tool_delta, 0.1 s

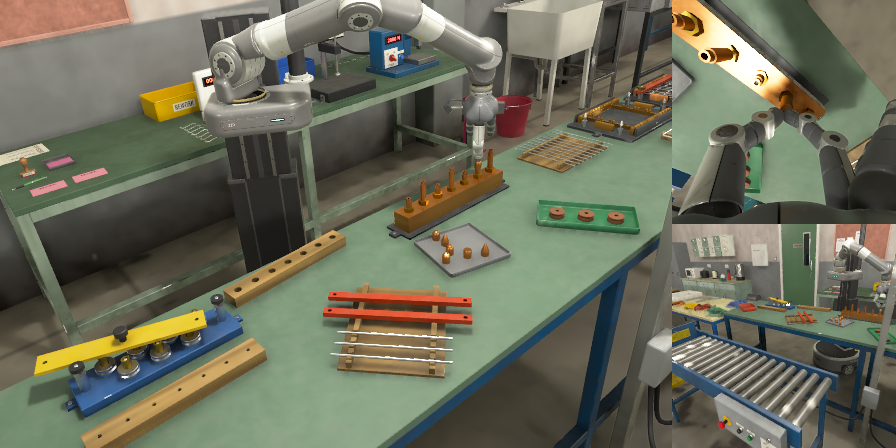R 365 660 1506, 0 100 0, 27 0 96, 0, tips 0 -12 176, 30 125 157, 0 9 178, -30 125 157. Base. Camera 801, -4 50 87, 100 9 0

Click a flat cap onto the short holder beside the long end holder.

R500500506t500509496i500496503m500484493r500496504 B500500500
